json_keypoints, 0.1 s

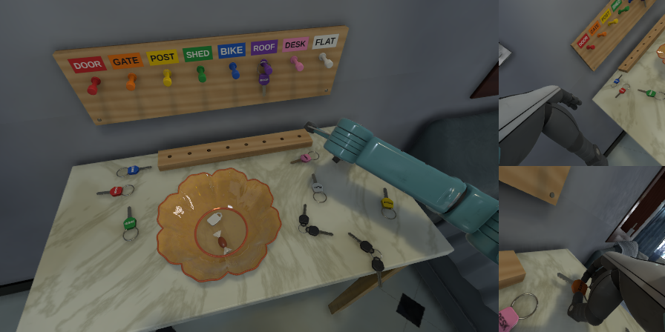R 565 -374 29, 26 -8 -96, 39 -90 18, 11, tips 18 28 106, 18 64 108, 6 44 68. L 451 400 241, -1 0 -100, -99 15 1, 96, tips 15 12 123, 21 -106 124, 4 -106 125. Base. Head -13 49. Camera 176 -17 503, 64 -14 -75, -22 -98 0
{"right": {"points": [533.5, -363.7, 144.3, 558.8, -359.6, 26.1, 571.0, -387.7, 31.8], "thumb": [17.6, 27.5, 106.3], "index": [18.1, 63.7, 108.3], "middle": [6.2, 43.5, 67.6]}, "left": {"points": [451.5, 399.1, 360.8, 393.5, 408.4, 241.1, 508.1, 391.0, 240.4], "thumb": [15.1, 12.0, 123.1], "index": [21.2, -105.7, 124.2], "middle": [4.1, -106.2, 125.3]}, "base": [0.0, 0.0, 0.000], "head": [-0.219, 0.854]}

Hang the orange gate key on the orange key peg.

{"right": {"points": [531.5, -335.4, 155.2, 559.6, -343.3, 37.9, 573.9, -366.9, 46.5], "thumb": [17.5, 28.2, 105.7], "index": [17.8, 60.1, 106.9], "middle": [6.2, 43.6, 67.9]}, "left": {"points": [451.6, 399.0, 360.4, 393.6, 408.2, 240.8, 508.3, 390.8, 240.1]}}
